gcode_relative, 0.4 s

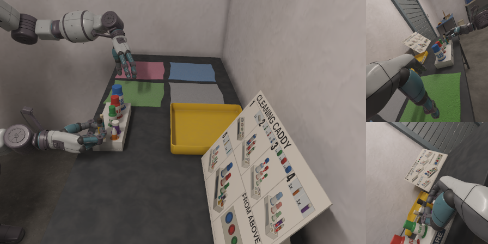R 670 -94 76, 77 64 2, 64 -77 -6, 3, tips 25 40 133, 27 71 135, 9 56 79. L 684 320 96, 14 -22 -97, -48 84 -26, 119, tips 21 14 152, 30 -130 154, 6 -130 154. Base. Camera 881 -876 611, 6 84 -54, 100 -3 6

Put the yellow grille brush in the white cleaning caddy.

T1 G91 G1 X-0.1 Y0.1 Z-5.8 A0.0 B0.0 C0.0 S0.0
